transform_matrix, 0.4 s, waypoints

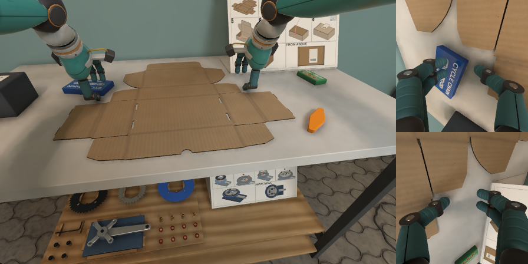R 723 -230 810, 53 0 -85, 85 1 53, 46, tips 0 -30 144, 12 33 147, -12 33 147. L 720 198 810, 52 2 -85, -85 -1 -52, 45, tips 0 29 144, 12 -33 146, -12 -33 146. Base. Head -8 39. Camera 191 -12 1046, 77 -11 -63, -14 -99 0
right matrix: -0.009 0.850 0.527 0.723 1.000 0.011 0.000 -0.230 -0.006 0.527 -0.850 0.810; gripper: 0.046; thumb: 0.000 -0.030 0.144; index: 0.012 0.033 0.147; middle: -0.012 0.033 0.147
left matrix: 0.016 -0.851 0.524 0.720 -1.000 -0.007 0.020 0.198 -0.014 -0.525 -0.851 0.810; gripper: 0.045; thumb: 0.000 0.029 0.144; index: 0.012 -0.033 0.146; middle: -0.012 -0.033 0.146
base: 0.000 0.000 0.000
head: -0.142 0.679

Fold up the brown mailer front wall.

right matrix: -0.008 0.848 0.530 0.719 1.000 0.010 -0.002 -0.226 -0.007 0.530 -0.848 0.808; gripper: 0.055; thumb: 0.000 -0.038 0.146
left matrix: 0.018 -0.851 0.525 0.711 -1.000 -0.007 0.023 0.203 -0.015 -0.525 -0.851 0.808; gripper: 0.057; thumb: 0.000 0.042 0.146
